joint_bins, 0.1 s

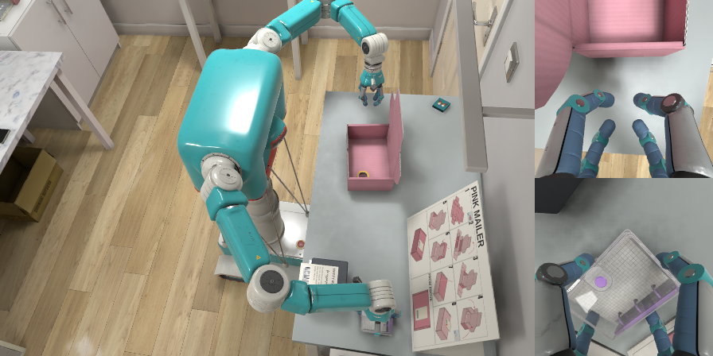R joints 64 72 -76 77 -85 67 -166, 511 -463 820, 5 5 -100, 100 5 6, 82, tips 0 -51 123, 52 0 123, 0 44 123, -53 0 123. L joints 58 74 -53 116 -85 77 -75, 416 270 920, 3 -26 -96, -62 -76 19, 34, tips 0 24 123, 23 0 123, 0 -24 123, -24 0 123. Torso joints 415. Base. Camera 425 -821 2160, -21 49 -85, 97 21 -12

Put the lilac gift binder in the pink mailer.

133 132 130 131 130 135 129 136 128 128 128 128 128 128 128 128 128 128 128 128 128 128 128 128 128 128 128 69 128 128 128 128 128 128 128 128 128 128 128 128 128 128 128 128
